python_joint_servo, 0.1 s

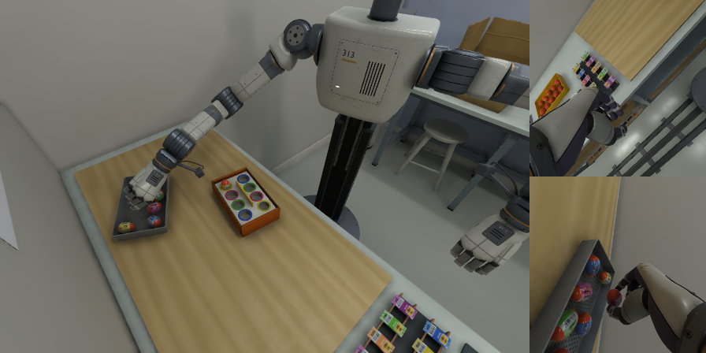R joints 29 40 -24 84 11 -50 -19, 683 -444 87, 35 -66 -67, 89 46 1, 16, tips 15 24 124, 15 67 126, 7 43 67, -10 41 59, -21 40 54. L joints 104 92 -115 120 84 -62 -2, 392 399 138, -27 16 -95, -82 48 31, 18, tips 15 -30 124, 21 -63 126, 4 -63 125, -13 -64 122, -28 -66 109. Torso joints 737. Base. Camera 897 130 688, -61 -35 -71, -52 86 2
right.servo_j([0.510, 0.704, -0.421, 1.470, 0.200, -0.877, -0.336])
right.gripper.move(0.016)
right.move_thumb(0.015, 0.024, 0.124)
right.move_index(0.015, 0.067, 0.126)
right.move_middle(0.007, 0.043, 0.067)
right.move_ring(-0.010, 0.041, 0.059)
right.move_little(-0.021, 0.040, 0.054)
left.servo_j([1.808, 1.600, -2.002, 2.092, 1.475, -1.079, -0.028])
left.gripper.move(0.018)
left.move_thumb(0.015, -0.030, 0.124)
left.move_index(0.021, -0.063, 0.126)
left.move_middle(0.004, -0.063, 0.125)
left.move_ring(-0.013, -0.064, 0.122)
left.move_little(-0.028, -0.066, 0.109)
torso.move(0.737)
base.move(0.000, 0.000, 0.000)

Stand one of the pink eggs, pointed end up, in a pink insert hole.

right.servo_j([0.499, 0.732, -0.365, 1.584, 0.442, -1.047, -0.311])
right.gripper.move(0.002)
right.move_thumb(0.015, 0.032, 0.123)
right.move_index(0.016, 0.058, 0.124)
right.move_middle(0.007, 0.044, 0.065)
right.move_ring(-0.010, 0.042, 0.057)
right.move_little(-0.021, 0.040, 0.053)
left.move_middle(0.004, -0.062, 0.125)
left.move_ring(-0.013, -0.064, 0.121)
